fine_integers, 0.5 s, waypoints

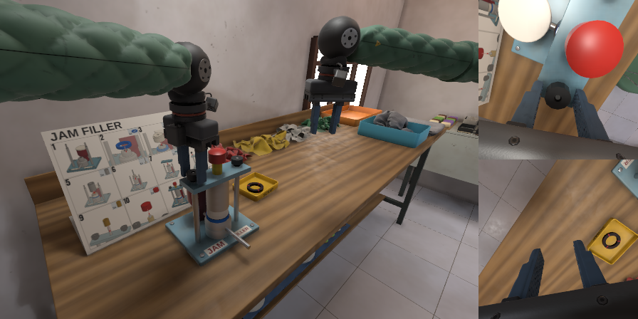R 628 -250 261, 0 0 -100, 62 79 0, 39. L 726 82 202, 0 0 -100, -98 -19 0, 39. Base. Camera 330 309 443, 68 -61 -42, -66 -75 2
62764,-25020,26104,-10227,-29647,-29,3899,72603,8231,20206,-24182,20050,45,3912,0,0,0

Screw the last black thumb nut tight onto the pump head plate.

62754,-25025,26087,-10227,-29651,-32,3899,72635,8232,20224,-31173,3887,100,3912,1,-1,-1
